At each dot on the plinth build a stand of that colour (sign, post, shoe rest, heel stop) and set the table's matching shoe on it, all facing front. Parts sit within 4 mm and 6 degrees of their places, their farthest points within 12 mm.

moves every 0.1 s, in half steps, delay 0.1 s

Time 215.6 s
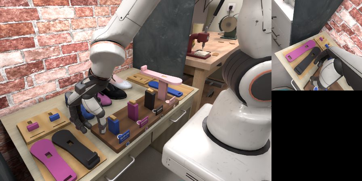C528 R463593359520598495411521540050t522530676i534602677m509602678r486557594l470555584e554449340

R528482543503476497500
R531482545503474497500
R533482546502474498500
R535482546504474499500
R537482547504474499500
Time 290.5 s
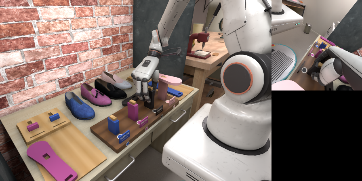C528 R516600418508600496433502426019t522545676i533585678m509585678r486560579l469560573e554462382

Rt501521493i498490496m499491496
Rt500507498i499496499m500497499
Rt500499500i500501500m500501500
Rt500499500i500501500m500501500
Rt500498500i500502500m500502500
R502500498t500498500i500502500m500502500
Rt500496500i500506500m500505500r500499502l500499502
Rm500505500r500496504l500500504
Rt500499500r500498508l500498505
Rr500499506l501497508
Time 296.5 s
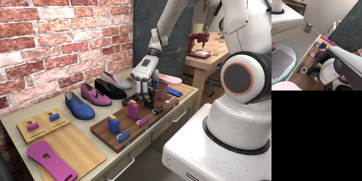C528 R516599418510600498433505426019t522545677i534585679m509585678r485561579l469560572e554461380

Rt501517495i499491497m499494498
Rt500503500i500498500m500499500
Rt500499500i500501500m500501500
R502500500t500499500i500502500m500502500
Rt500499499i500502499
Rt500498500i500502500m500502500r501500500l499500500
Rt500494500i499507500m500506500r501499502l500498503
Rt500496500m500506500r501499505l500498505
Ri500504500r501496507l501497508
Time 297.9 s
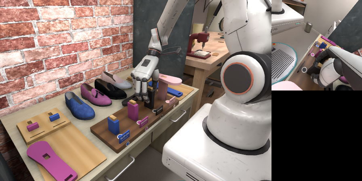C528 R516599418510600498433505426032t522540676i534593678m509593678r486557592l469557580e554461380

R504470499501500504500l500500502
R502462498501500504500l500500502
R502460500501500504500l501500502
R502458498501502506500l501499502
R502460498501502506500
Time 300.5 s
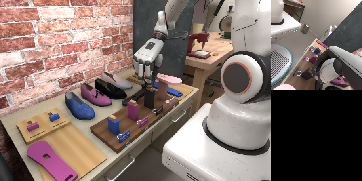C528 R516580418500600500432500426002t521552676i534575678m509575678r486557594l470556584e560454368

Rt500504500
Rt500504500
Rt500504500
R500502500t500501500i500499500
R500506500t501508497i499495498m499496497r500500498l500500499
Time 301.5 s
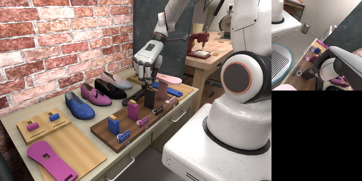C528 R516582418500600500432500426000t522559675i533571677m508570676r486557589l471556580e560455369

R502520498t500504499i499499500m500501501r500501496l500501497
R502522500t501506498r500502498l500501499
R504524501t501507498i499498499m500499500r500501500l500500501
R504528501t501508497i499497499m500498500
R504532501t501509497m500497500
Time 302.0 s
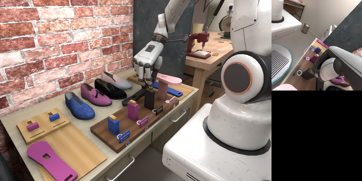C528 R516583418500600500432500427000t521558676i533570677m508569676r486558585l470557577e560455370

R500500500500500500500t501510497i499496499
Rt501512497m500497500
Rt501512496m500497498
Rt501513495l500500499
Rt501512496
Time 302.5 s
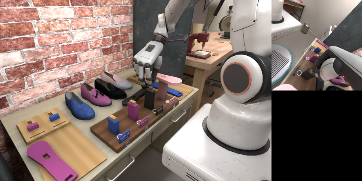C528 R516583419500600500432500427000t522559676i533571678m509570676r486558585l469557577e560455370

Rt501515495i498494497m499496498r499501499
R502496498t501513495i499496498m499497498
R502476498t501499499i500505500m500509501r500500502l501499502
R498460500503510497500t500476502i504525502m501528502r500497505l500500502
R496462501510534490500t500471502i502531502m501534502r500498506l500499502
R492476498515554487500t499469501i500527500m500523500r500498505l500500502
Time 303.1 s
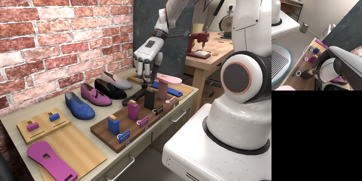C528 R516577419504600503424505435032t522541677i536593680m509595678r486557589l469557579e562452363

R492488500515564487500t500483499i498515498m500513499r500500503l501500502
R493494503513568486500m500505500r500500503l501500502
R493496505508568490500t500498500r500501502l500500502
R495496505506568493500l500500502
R496496507505566495500l500500502
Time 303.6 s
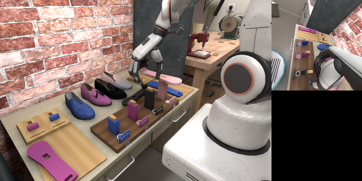C528 R514575420519598504402519492062t521524677i534608678m509608678r486557594l469556582e567448346

R496496507505564497500
R496498507504562499500l501499501
R497498505506560501500l501499501
R499498506506556501500
R499498504504550501500
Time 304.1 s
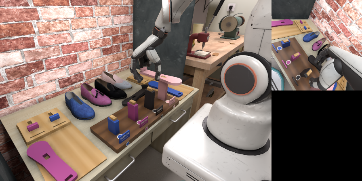C528 R514575421520598494414520547062t521525677i534608678m509608678r486557594l470555584e570448338

R499498504504546501500
R499498506504544501500
R499498504504542501500
R499498504504540501500
R497500503504540501500
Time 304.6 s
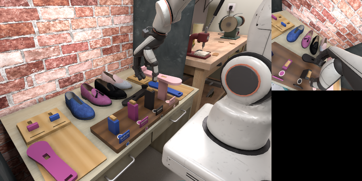C528 R513574422515598489441518579062t521525677i534608678m509608678r486557594l470555584e573448334

R497500503502540500500
R500500502502540498500
R500500502504542499500
R499502504504548499500
R499502504504552499500
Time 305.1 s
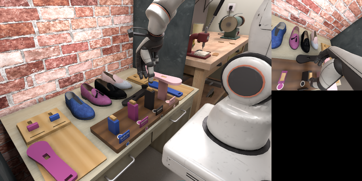C528 R512575423509599486478515596062t521525677i534608678m509608678r486557594l470555584e572448335

R497502505506556499500
R496502507509560498500
R494506507509564496500
R492506507509568496500
R491510506509570494500
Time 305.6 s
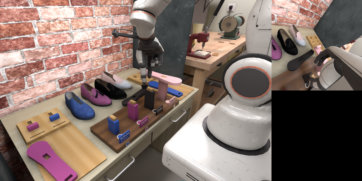C528 R511575425502600491536508593062t521525677i534608678m509608678r486557594l470555584e564448343

R488512508510570492500
R483516511510570490500
R481520512511568486500
R476528515512566484500
R471534520510564482500
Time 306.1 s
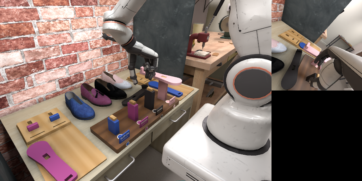C528 R506580429508600500585493552062t521525677i534608678m509608678r486557594l470555584e541456359

R472542527506562481500
R473546531504558482500
R476548534503556484500
R480550537501554488500
R483554539498556491500
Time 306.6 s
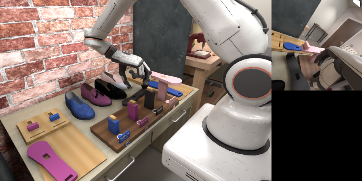C528 R499591438524597496597476500062t521525677i534608678m509608678r486557594l470555584e518480380

R487554542497558493500
R489552543497558495500
R493542535498546500500
R497528524498532502500
R500512510499516504500
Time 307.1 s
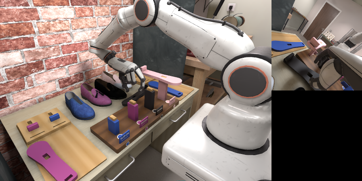C528 R496603447524596483586471457062t521525677i534608678m509608678r486557594l470555584e513507398

hold
R500498498500500502500
hold
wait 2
R502500500
R502508498
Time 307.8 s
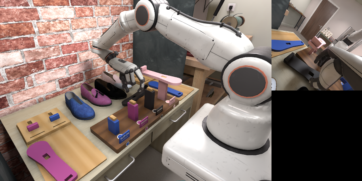C528 R496603447522596482585472456062t521525677i534608678m509608678r486557594l470555584e514508399

R502516498
R504520499502500502500
R504520499
R505520495
R505522495500500502500
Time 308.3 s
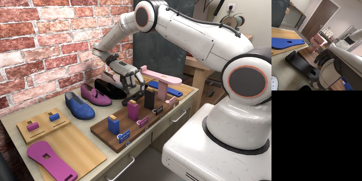C528 R496608447521596483585473455062t521525677i534608678m509608678r486557594l470555584e514510399

R505518495
R505512497
R503508497
R503508497
hold
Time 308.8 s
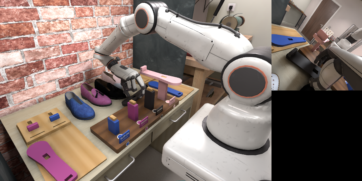C528 R497613446521596482586473456061t521525677i534608678m509608678r486557594l470555584e513511400

hold
hold
Rt500501500m500499500
Rt500505500i500496500m500495500
Rm500495500
Rt500505500i500496500m500495500
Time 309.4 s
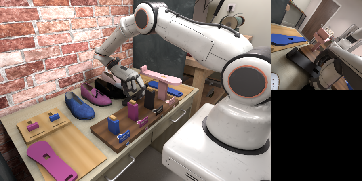C528 R497613446521596482586474456056t521528677i534606678m509605678r486557594l470555584e513511400

Rt500499500i500496501m500499500
Ri500496501
Ri500495500
Ri500493500
Ri500493500
Rt500510499i499495499m500496499r500500499
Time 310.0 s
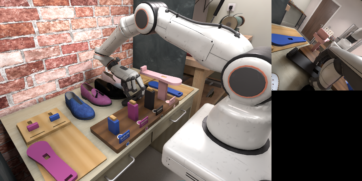C528 R497613446521596482585473455055t521526677i534601679m509604678r486557594l470555584e513511400

Rt501521496i498490497m500491497r500500496l500501497
Rt502531493i498486496m499486496l501500496
Ri498484496r500500496l501501496
Rt503529493i498483496m499485496r500500496l501501496
Rr500500496
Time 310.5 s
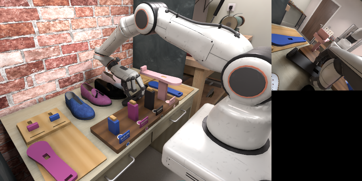C528 R497613446521596482585473456050t521530676i533600678m509602678r486557589l470556580e513511400

Rr500501496l500501497
Rr500501496l500501497
hold
Rt502529493r499501496l500501497
hold
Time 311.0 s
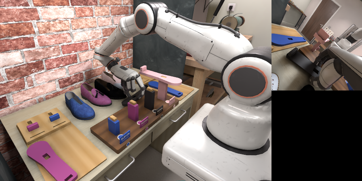C528 R497613446521596482585473456050t521530677i533600678m508602678r486558584l470558575e513511400

R502494500
R502484500r500502498l500501498
R502476500
R502472498
R502478498i499484496r499502499
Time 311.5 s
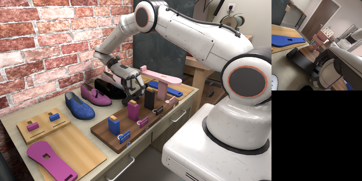C528 R497610446521596482586474456050t521530677i533600678m508602678r486560580l469560572e514508399

hold
R502496498
hold
hold
R497490497
